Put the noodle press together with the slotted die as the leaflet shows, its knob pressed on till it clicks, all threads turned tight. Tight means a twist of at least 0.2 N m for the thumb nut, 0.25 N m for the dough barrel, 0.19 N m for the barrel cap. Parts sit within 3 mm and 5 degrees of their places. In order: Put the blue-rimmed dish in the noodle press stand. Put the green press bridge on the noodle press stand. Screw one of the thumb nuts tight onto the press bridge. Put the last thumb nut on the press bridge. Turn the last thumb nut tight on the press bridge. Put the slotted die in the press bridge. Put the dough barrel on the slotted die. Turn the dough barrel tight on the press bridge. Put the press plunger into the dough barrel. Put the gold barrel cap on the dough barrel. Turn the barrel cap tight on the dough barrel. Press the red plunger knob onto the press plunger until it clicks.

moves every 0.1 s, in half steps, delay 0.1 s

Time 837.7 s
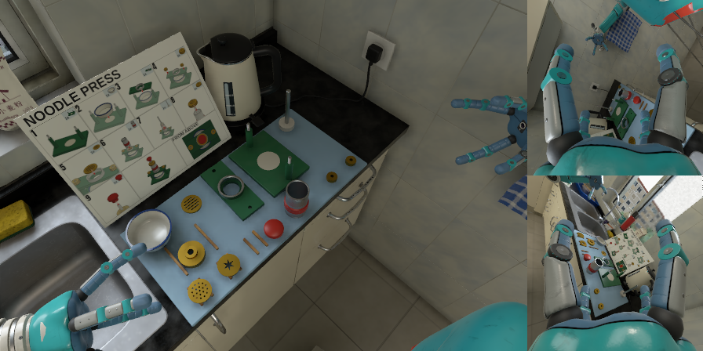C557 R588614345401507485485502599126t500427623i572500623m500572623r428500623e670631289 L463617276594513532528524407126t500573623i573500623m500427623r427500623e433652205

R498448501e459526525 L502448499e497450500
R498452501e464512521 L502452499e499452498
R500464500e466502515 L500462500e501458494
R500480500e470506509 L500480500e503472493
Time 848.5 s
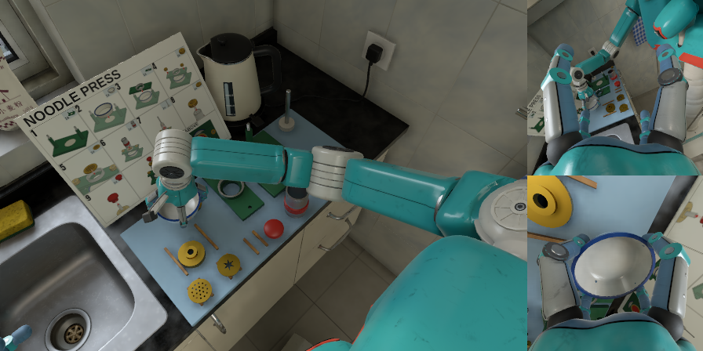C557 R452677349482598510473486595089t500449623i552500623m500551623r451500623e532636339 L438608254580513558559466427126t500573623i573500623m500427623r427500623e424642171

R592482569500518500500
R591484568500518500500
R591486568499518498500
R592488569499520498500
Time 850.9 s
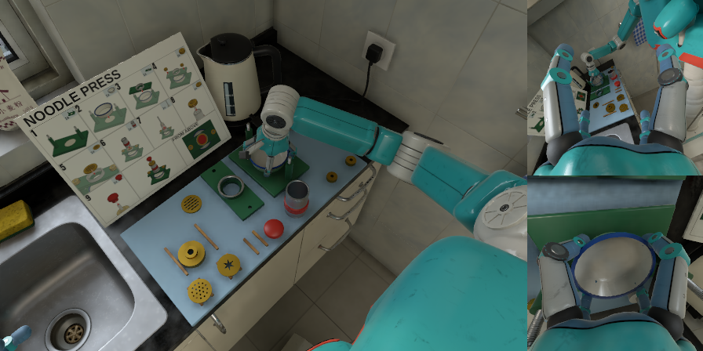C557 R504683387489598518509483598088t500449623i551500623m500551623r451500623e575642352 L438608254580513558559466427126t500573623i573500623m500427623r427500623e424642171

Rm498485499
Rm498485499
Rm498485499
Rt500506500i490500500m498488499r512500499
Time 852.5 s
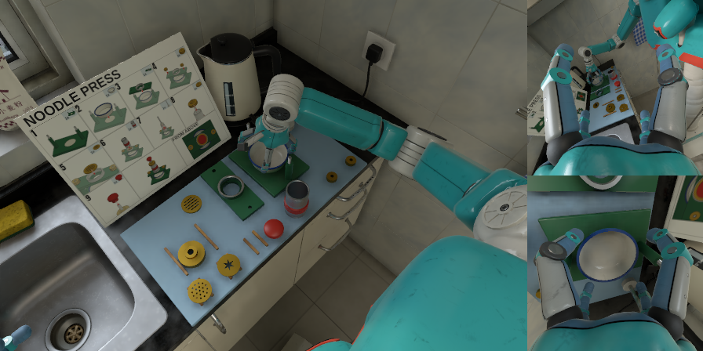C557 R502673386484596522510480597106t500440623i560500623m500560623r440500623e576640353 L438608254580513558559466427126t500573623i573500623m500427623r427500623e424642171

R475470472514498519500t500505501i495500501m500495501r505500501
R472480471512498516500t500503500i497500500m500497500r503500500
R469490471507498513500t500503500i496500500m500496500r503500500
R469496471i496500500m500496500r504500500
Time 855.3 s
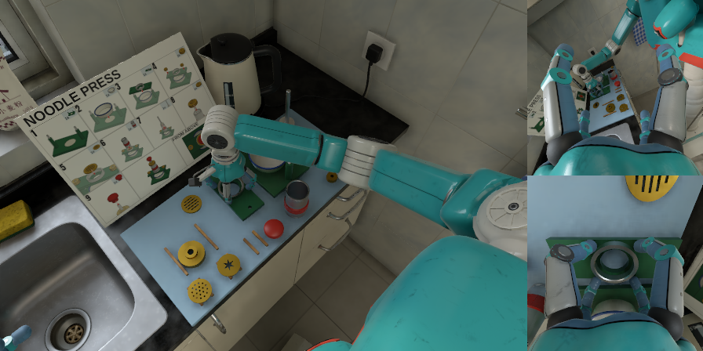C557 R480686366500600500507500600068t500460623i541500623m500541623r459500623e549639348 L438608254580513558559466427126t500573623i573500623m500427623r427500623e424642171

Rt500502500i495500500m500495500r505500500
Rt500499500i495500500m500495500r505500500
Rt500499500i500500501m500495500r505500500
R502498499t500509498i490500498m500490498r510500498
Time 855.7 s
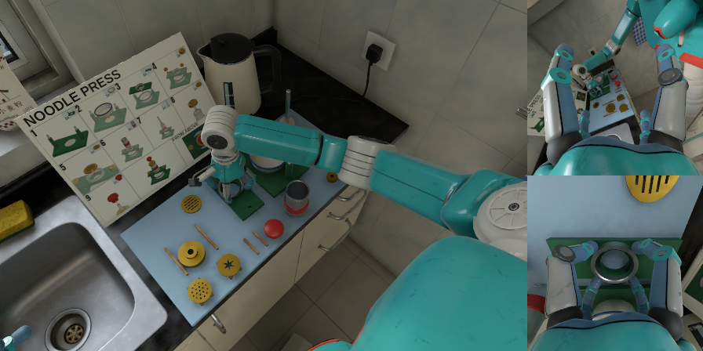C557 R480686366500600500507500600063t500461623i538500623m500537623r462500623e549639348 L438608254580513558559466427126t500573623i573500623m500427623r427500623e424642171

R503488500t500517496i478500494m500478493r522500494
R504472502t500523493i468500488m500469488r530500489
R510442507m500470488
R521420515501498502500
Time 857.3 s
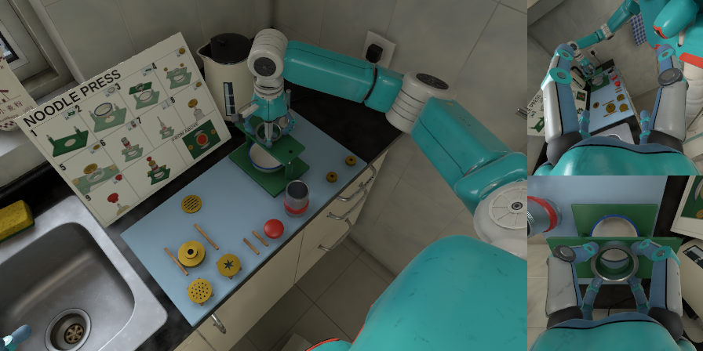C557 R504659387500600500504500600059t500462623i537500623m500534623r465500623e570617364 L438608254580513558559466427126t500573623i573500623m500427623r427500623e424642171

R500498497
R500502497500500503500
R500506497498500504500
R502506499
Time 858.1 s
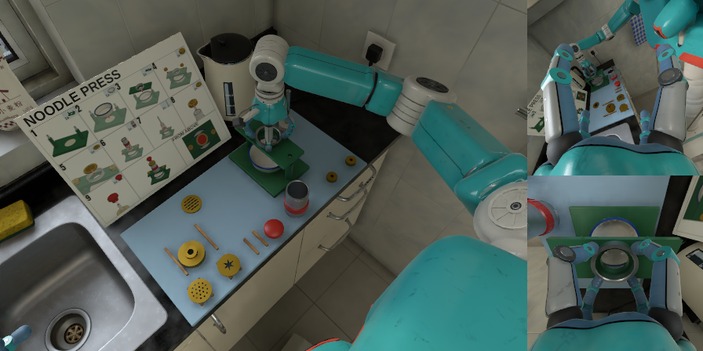C557 R504663387498600499504501600059t500462623i537500623m500534623r465500623e571619364 L438608254580513558559466427126t500573623i573500623m500427623r427500623e424642171

R502506499m501472489
R502506499
R502506499
R502506499
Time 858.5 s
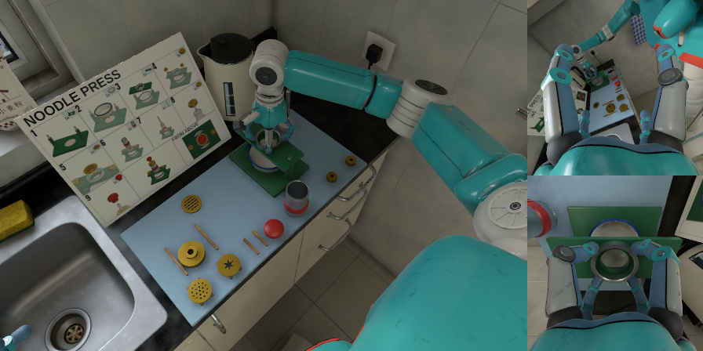C557 R504665387499600499504501600059t500462623i537500623m500534623r465500623e571620364 L438608254580513558559466427126t500573623i573500623m500427623r427500623e424642171

R502504499m501472489
R502504499m501472489
R502504499m501472489
Rm501472489
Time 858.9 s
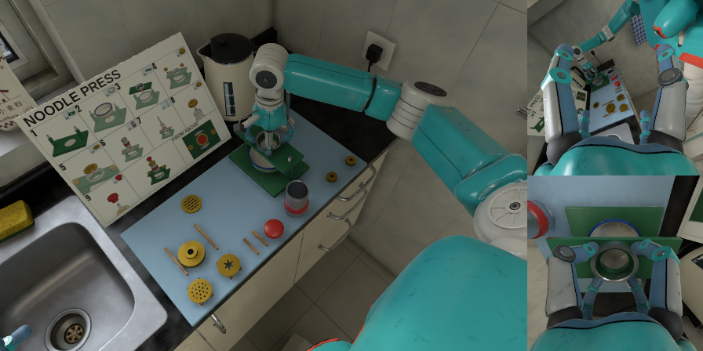C557 R504667387499600499504501600059t500462623i537500623m500534623r465500623e571621363 L438608254580513558559466427126t500573623i573500623m500427623r427500623e424642171

R502496499m501472489
Rm502472489
Rm502472489
Rm502472489
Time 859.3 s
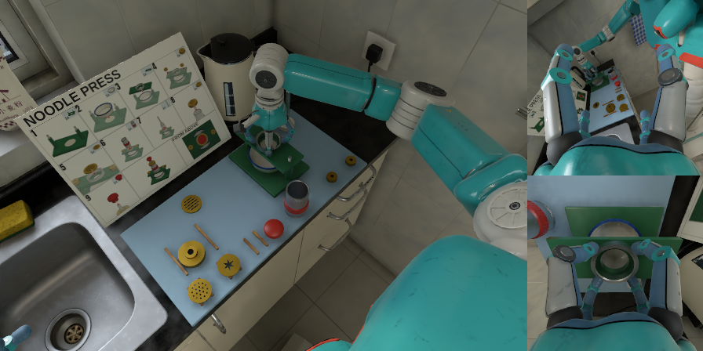C557 R504667387499600499504501600059t500462623i537500623m500534623r465500623e571621363 L438608254580513558559466427126t500573623i573500623m500427623r427500623e424642171

Ri469501488m502472489
Ri469501488m502472489
R502498499t500520494i472501490m502474490r525501491
Rt500509498i487500497m501488497r512500497
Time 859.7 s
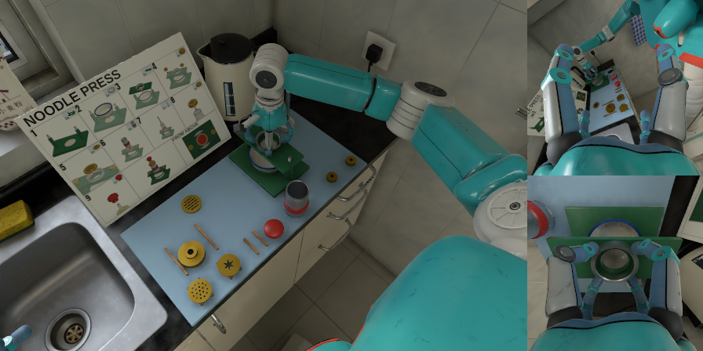C557 R504667387499600499504501600059t500462623i537500623m500534623r465500623e571621363 L438608254580513558559466427126t500573623i573500623m500427623r427500623e424642171

R502496499t500499500i500500501m500501500r500500501
Rt500498500i502500500m500502500r498500500
R502494499t500497500i503500500m500503500r497500500
Rt500497500i503500500m500503500r496500500
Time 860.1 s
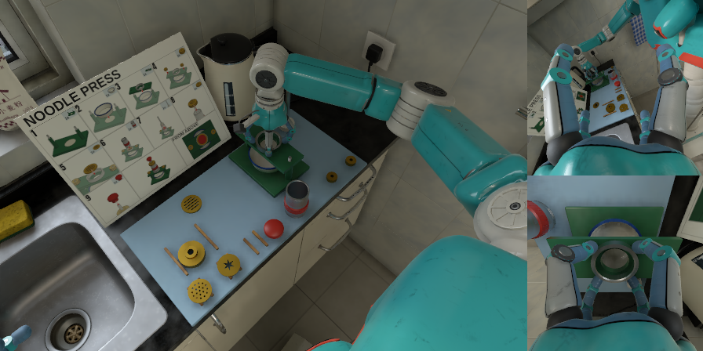C557 R504667387499600499504501600063t500460623i539500624m500537623r463500623e571621363 L438608254580513558559466427126t500573623i573500623m500427623r427500623e424642171

R500494500t500498500i501500500m500504500
R502486499501494502500t500498500i503500500m500505500r495500500
R505476496504486502500t500501500i500500499m500502500r498500500
R515468494515470507500m500501500
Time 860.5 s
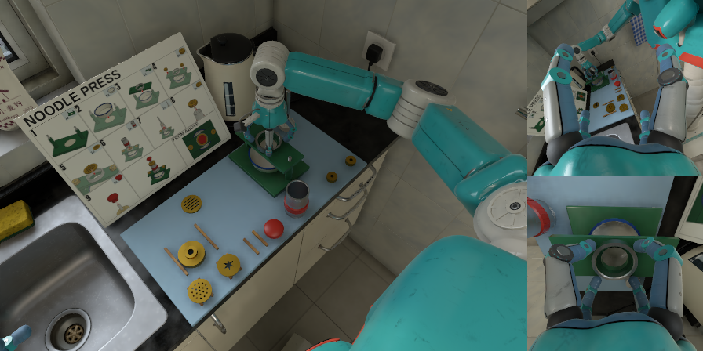C557 R504665387498600500501500600070t500458623i542500623m500541623r459500623e571620363 L438608254580513558559466427126t500573623i573500623m500427623r427500623e424642171

R525464490527454513500i498500500m500498500r502500500
R537468486538444515500t500503500i495500500m500495500r506500500
R544476483544438513500t500501500i499500500m500499500r501500500
R549484482543434506500t500502500i497500500m500497500r503500500
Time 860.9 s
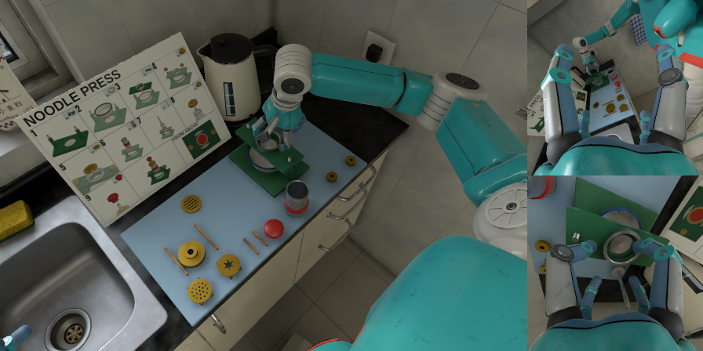C557 R509658385486597520466476591066t500460623i539500623m500539623r461500623e584617364 L438608254580513558559466427126t500573623i573500623m500427623r427500623e424642171

R553492481542434497500t500510498i487500497m500487497r513500497
R555496480537432486500t500505500i495500500m500495500r505500500
R556498479530432476500t500504500i496500500m500496500r504500500
R556502479521432470500i500500501m500500501r500500501
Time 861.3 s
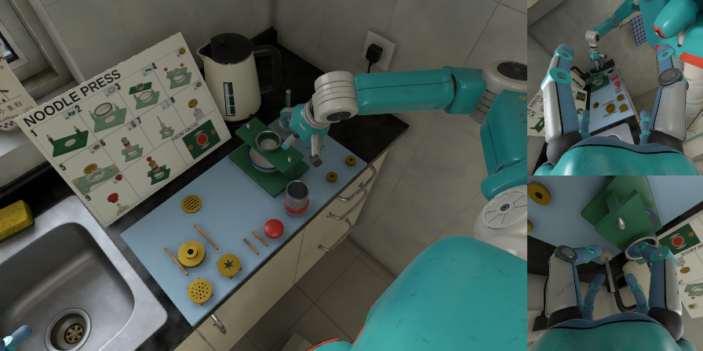C557 R520657381476589538426458552052t500466622i532500622m500532622r468500622e603610362 L438608254580513558559466427126t500573623i573500623m500427623r427500623e424642171

R556504482513432463500t500507499i491500498m500491498r510500498
R554512483504432460500t500504500i497500500m500497500r503500500
R552522483494432460500t500504501i497500501m500497501r503500501
R548536485482432461500t500503501i499500501m500499501r500500501
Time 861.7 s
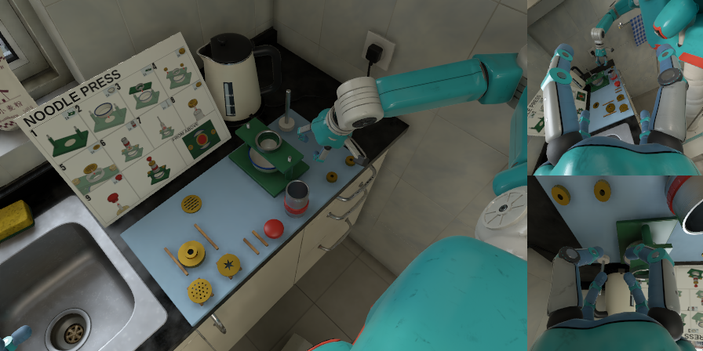C557 R531658377481592535403476510044t500470622i528500622m500528622r473500622e612598359 L438608254580513558559466427126t500573623i573500623m500427623r427500623e424642171

R545550487473432463500t500504499i494500499m500494499r507500499
R537560490471438469500t500501500i500500501m500499500r501500500
R530568491471444477500t500503499i496500499m500496499r504500499
R521560492478458484500t500508497i490500496m500490496r510500496
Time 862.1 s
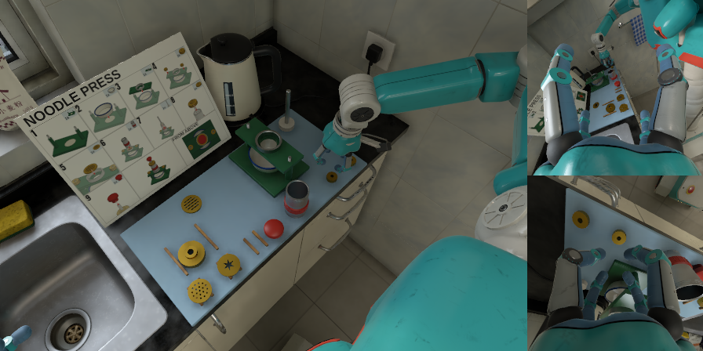C557 R542671374495600509409499459039t500473623i526500623m500525622r475500623e613597359 L438608254580513558559466427126t500573623i573500623m500427623r427500623e424642171

R511542495489474491500t500501500i499500500m500501500r500500501
R503522498496488498500t500506498i491500497m500491497r509500497
Rt500497502i503500502m500503502r497500502
R502498499500500500500t500505499i492500498m500492498r508500497
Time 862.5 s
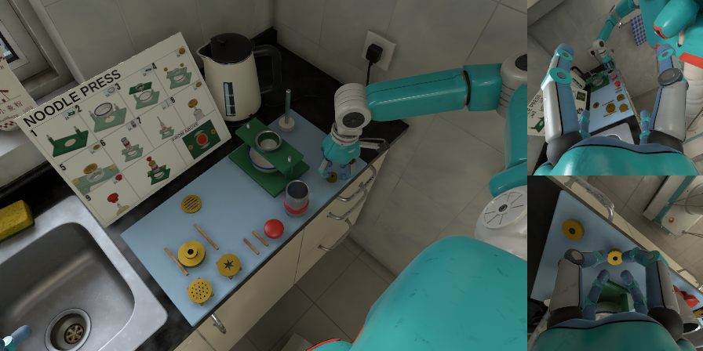C557 R544680373500600500417500444028t500478621i519500621m500520621r481500621e610603360 L438608254580513558559466427126t500573623i573500623m500427623r427500623e424642171

Rt500497502i506500503m500506503r494500503
R500498500i505500502m500505502r494500502
R497504500
R493510500
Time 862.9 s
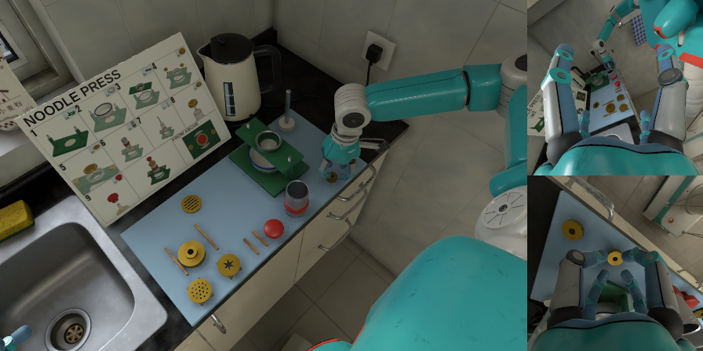C557 R544680373500600500417500444031t500477623i521500623m500521622r479500623e610604360 L438608254580513558559466427126t500573623i573500623m500427623r427500623e424642171

R493518500
R496524501
R499524498
R500520500t500502500i498500500m500499500r502500500
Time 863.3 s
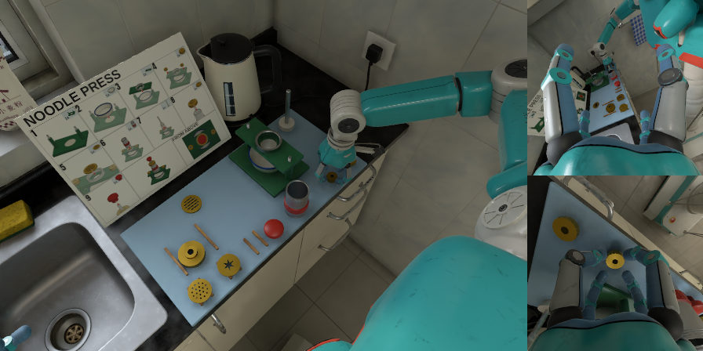C557 R543684373500600500417500444035t500476623i524500623m500524623r476500623e609607360 L438608254580513558559466427126t500573623i573500623m500427623r427500623e424642171

R500514500t500505500i495500500m500496500r505500500
R502508499t500505500
R502502499t500505500i495500500m500495500r505500500
Rt500500499i499500500m500495500r505500500
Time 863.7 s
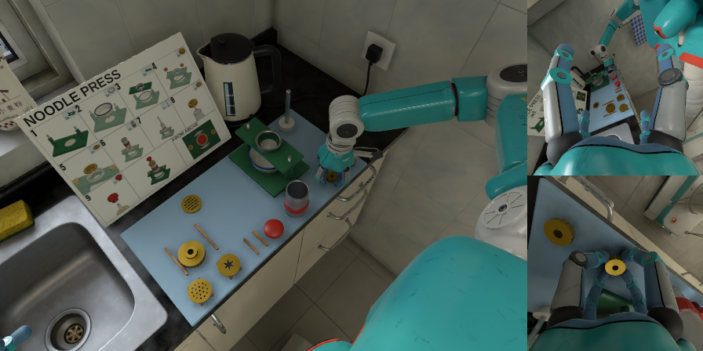C557 R542688373500600500417500444028t500480623i521500623m500521623r479500623e608609360 L438608254580513558559466427126t500573623i573500623m500427623r427500623e424642171

Rt500499500m500495500r506500500
Rm500495500r506500500
Rm500501500r506500500
R500490497500496500500t500505498i493500497m500494497r507500497
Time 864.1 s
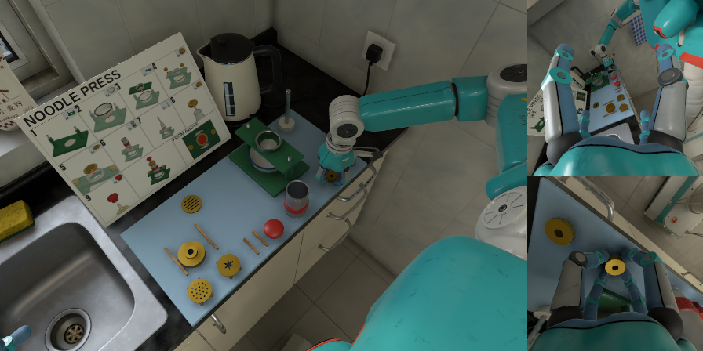C557 R542687374500600500417500444025t500479623i521500624m500517624r482500624e608609360 L438608254580513558559466427126t500573623i573500623m500427623r427500623e424642171

R500478497500492500500t500511495i484500492m500485492r515500491
R494452499500474500500t500516492i476500487m500478487r522500486
R487428499500452500500i476500487m500479488r522500486
R476424500500430500500r520500488
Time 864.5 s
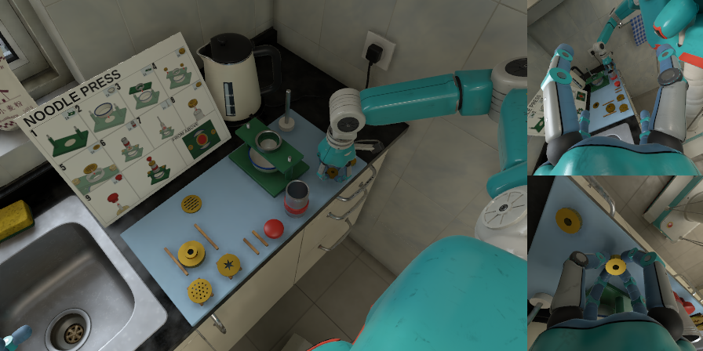C557 R541681373500600500426500433020t500481622i520500623m500515622r486500622e608606360 L438608254580513558559466427126t500573623i573500623m500427623r427500623e424642171

R463436500500414500500i476500487m500481489
R456446500500406500500
R454452501500402500500
R453458499500400500500
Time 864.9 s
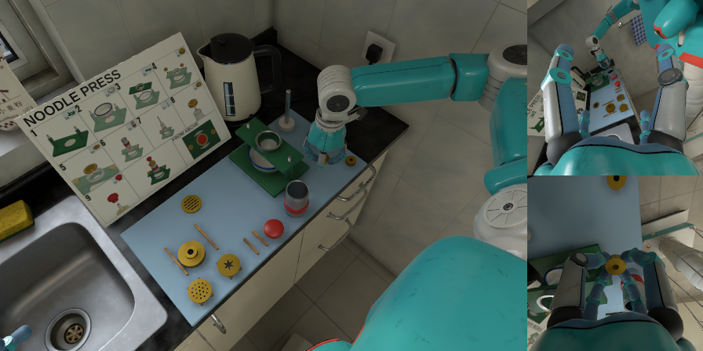C557 R534669373500600500473500404020t500481622i520500623m500515622r486500622e604602363 L438608254580513558559466427126t500573623i573500623m500427623r427500623e424642171

R453460499500400500500
R454466498500402500500
R454472498502402499500
R457482499502404499500
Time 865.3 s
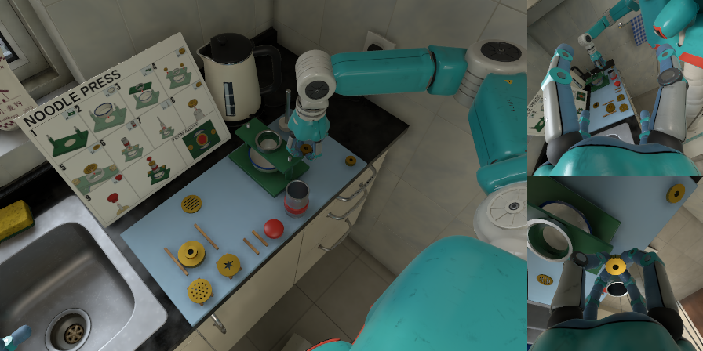C557 R522660373500600500554500416020t500481622i520500623m500515622r486500622e594602366 L438608254580513558559466427126t500573623i573500623m500427623r427500623e424642171

R462494498500410500500t500515492r519500489
R474504499500430500500
R487506499500456500500
R494504499500478500500
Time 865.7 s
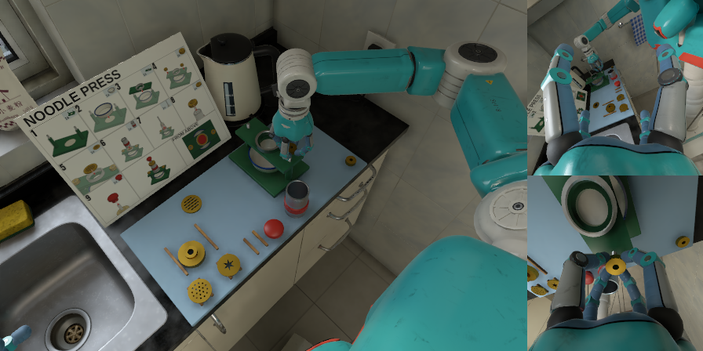C557 R516660373500600500590500456020t500481622i520500623m500515622r486500622e586604367 L438608254580513558559466427126t500573623i573500623m500427623r427500623e424642171

R499502498501492502500
hold
R502496499500500500500m501481490r518499490
R502496499i475499487m501481490r518499490
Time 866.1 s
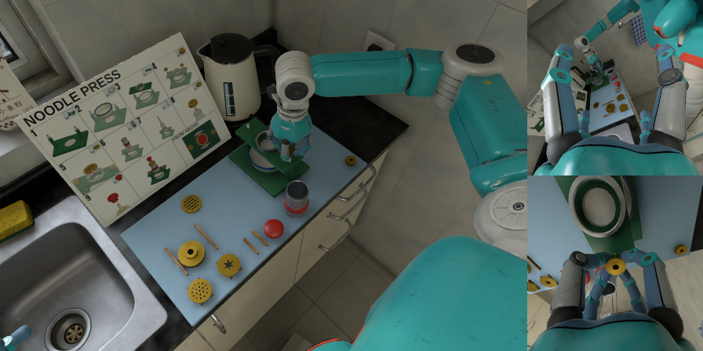C557 R515661373500600501594500466020t500481622i520500623m500515622r486500622e586605367 L438608254580513558559466427126t500573623i573500623m500427623r427500623e424642171

hold
R503500498
R505504494
R505506494i475499486m501481489r518499490
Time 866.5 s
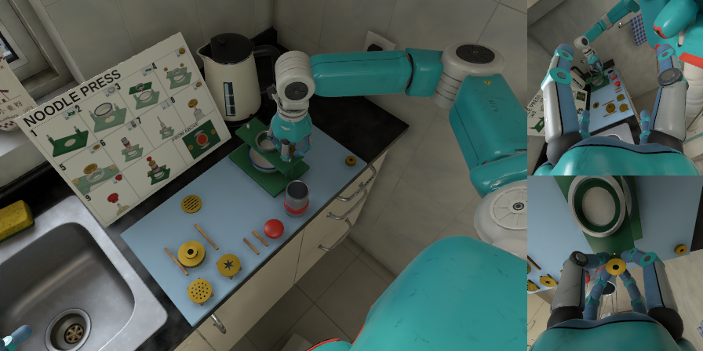C557 R515661373500600500594500466020t500481622i520500623m500515622r486500622e586605367 L438608254580513558559466427126t500573623i573500623m500427623r427500623e424642171

R502506496
R502506499
R502506499i475499486m501481489r518499490
R502506499i475499486m501481489r518499490
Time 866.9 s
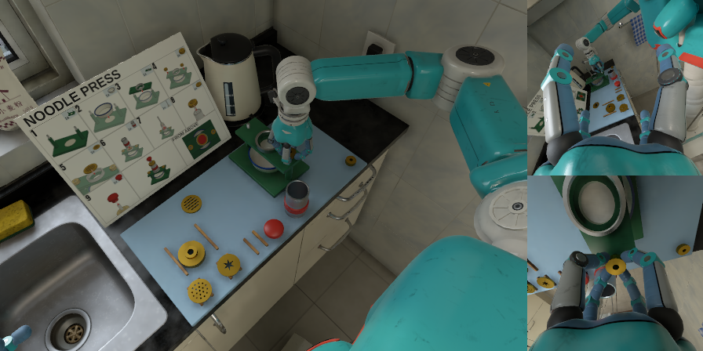C557 R515663373500600500594500466020t500481622i520500623m500515622r485500622e586605367 L438608254580513558559466427126t500573623i573500623m500427623r427500623e424642171

R502506499i475499486m501481489r518499490
R500506500i475499485m501481489r518499490
R500506500i475499485m501481489r518499490
R502504499i475499486m501481489r518499491
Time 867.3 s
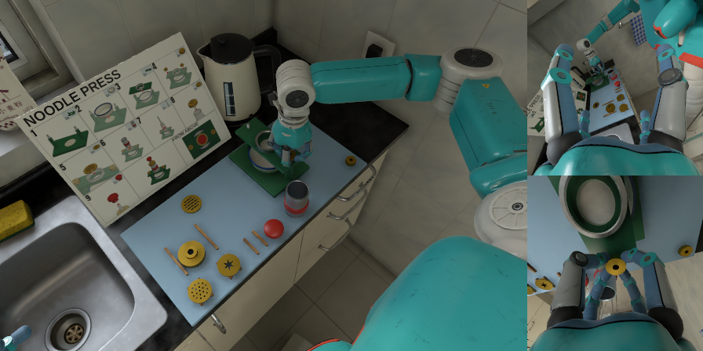C557 R515665372500600500594500466020t500482622i519500623m500515622r485500622e586606367 L438608254580513558559466427126t500573623i573500623m500427623r427500623e424642171

Ri476499486m501480489r518499490
R501498502i476499486m501480489r518499490
Ri475499486m501480489r518499490
R502498499i476499486m501480489r519499490
R500498500i476499486m501480489r518499490
Ri476499486m501480489r518499490
Ri476499486m501480489r518499490
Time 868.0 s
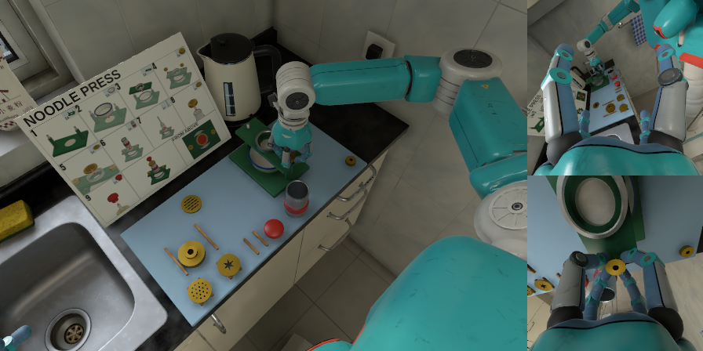C557 R515666372500600500594500466020t500482622i519500623m500515622r485500623e586607367 L438608254580513558559466427126t500573623i573500623m500427623r427500623e424642171

Ri475499486m501480488r518499490
Ri475499486m501480488r518499490
Rt500515492i474499485m501479488r519499490
R500498500500514500500t500520489i469499479m501473482r526499484
R500498500500534500500t500520488i468499478m501472481r526499483
R501498502500566500500i468499478m501472481r526499483
R501498502500596500500t500520488i468499478m501472481r526499483
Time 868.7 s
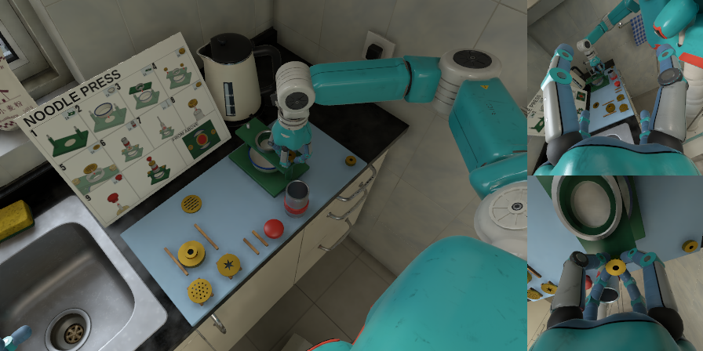C557 R515666372500600500589500455020t500482622i519500622m500515622r485500623e586607366 L438608254580513558559466427126t500573623i573500623m500427623r427500623e424642171

R503498500500612500500i469499478m501472480r526499483
R503496500500618500500i469499479m501472481r527499483
R503498500500620500500
R504498499500618500500
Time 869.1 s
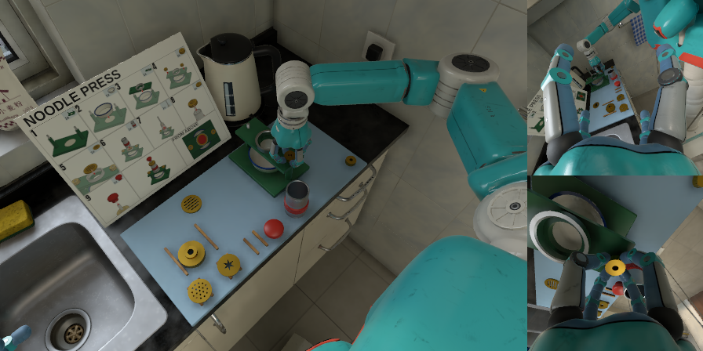C557 R515666373500600500530500405020t500482622i518500622m500515622r485500623e586609366 L438608254580513558559466427126t500573623i573500623m500427623r427500623e424642171

R504496499502620499500
R504498499499620498500
R506498498499618498500
R505496496500620500500
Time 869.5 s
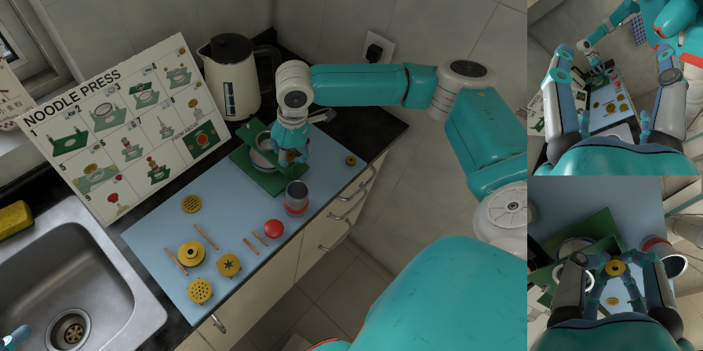C557 R515666373500600499445499417020t500482622i518500622m500515622r485500623e586612365 L438608254580513558559466427126t500573623i573500623m500427623r427500623e424642171

R505498496500620500500e502504499
R505498496499618498500
R504496495499618498500
R505496494500618500500
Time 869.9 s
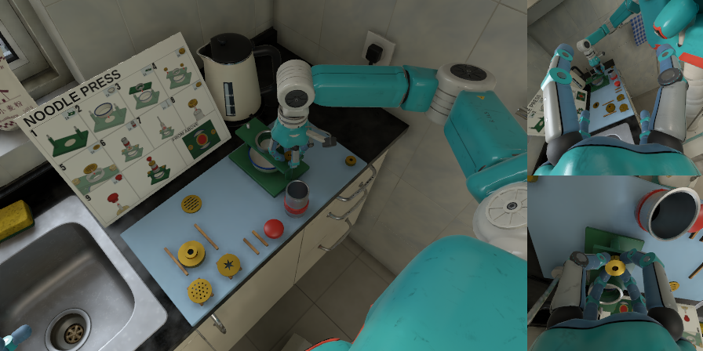C557 R515666373500600500400500491020t500482622i518500622m500515622r484500623e586614365 L438608254580513558559466427126t500573623i573500623m500427623r427500623e424642171

R505498494500618500500
R503498493498618501500
R503496493498618501500
R503496493498618501500m500471480r528499482
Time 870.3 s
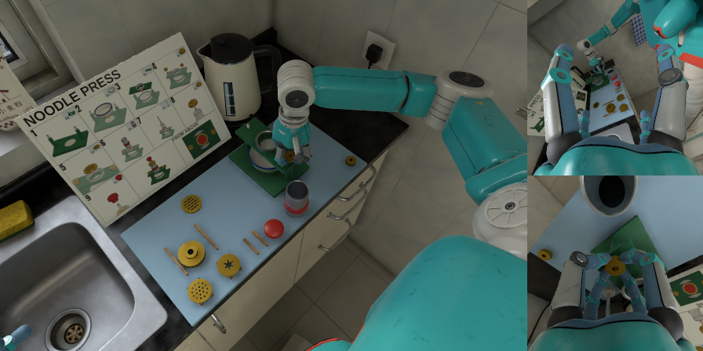C557 R515666373499600500431500572020t500482622i518500622m500516622r484500623e586617364 L438608254580513558559466427126t500573623i573500623m500427623r427500623e424642171

R500496493498620501500
R500496493500620500500
R500496493500618500500
R498496494498618501500
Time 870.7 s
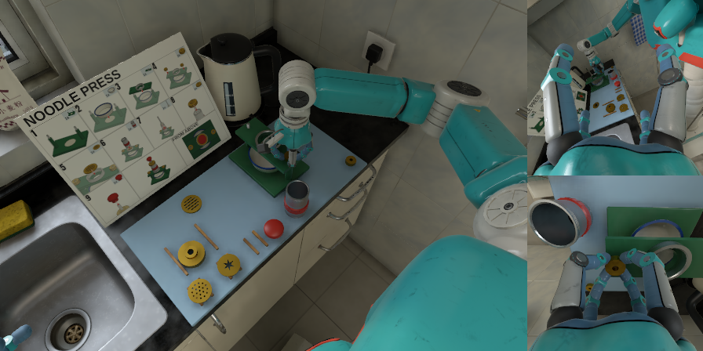C557 R516666373500600500513500599020t500482622i518500622m500516622r485500623e586621363 L438608254580513558559466427126t500573623i573500623m500427623r427500623e424642171

R498496494498618501500e495518494
R498496494500618500500t500518490i472500482m500473482r525500484
R498496497500596500500t500508496i486500493m500487493r512500494
R498496497501566502500t500499500i500500501m500500501r499500500
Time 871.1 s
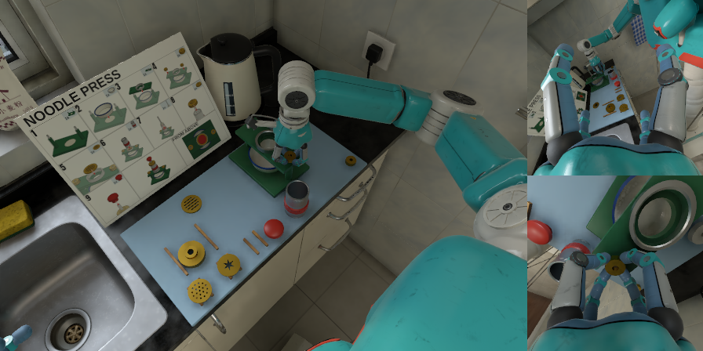C557 R516666373500600500585500552020t500482622i518500622m500515622r485500623e585625361 L438608254580513558559466427126t500573623i573500623m500427623r427500623e424642171

R498496497501522502500t500498500i501500500m500501500r498500500
R499498498500474500500t500497500i502500500m500502500r497500500
R499498498500430500500i502500499m500502499
R500498497500400500500
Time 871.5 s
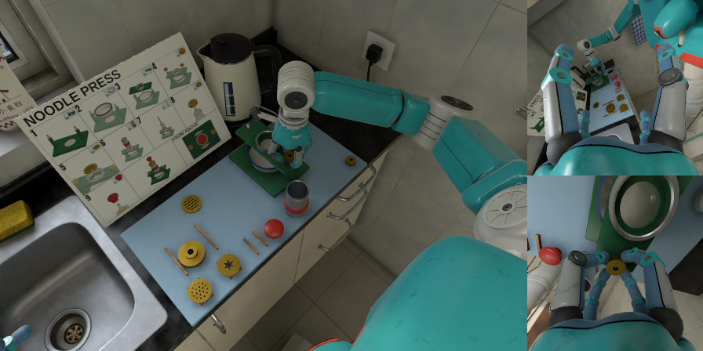C557 R516666373500600500594500535025t500480622i521500623m500519623r482500623e584627361 L438608254580513558559466427126t500573623i573500623m500427623r427500623e424642171

R502498499500386500500t500501500
R502498499500382500500i499500500
R500496500500380500500i499500500
R500496500500380500500m500498499
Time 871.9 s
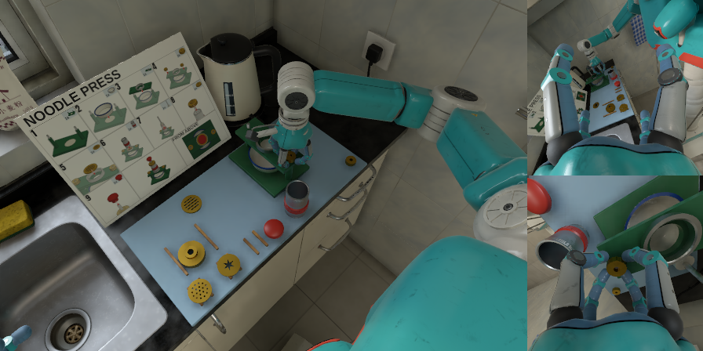C557 R516666373500600500539500592028t500479622i522500622m500521623r481500623e585622362 L438608254580513558559466427126t500573623i573500623m500427623r427500623e424642171

R502498499500382500500
R502498499499382498500
R500498497499382498500
R500498497500382500500
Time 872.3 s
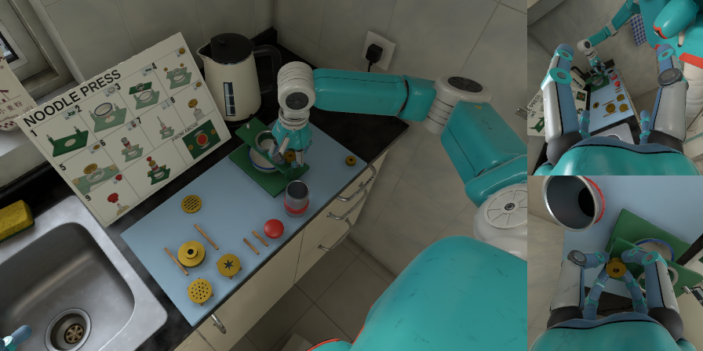C557 R516666373500600500453500588027t500480622i521500622m500521623r480500623e586618364 L438608254580513558559466427126t500573623i573500623m500427623r427500623e424642171

R502498499500380500500m500498499
R502496499500380500500m500497499
R502498499500382500500r502500499
R502498499500382500500
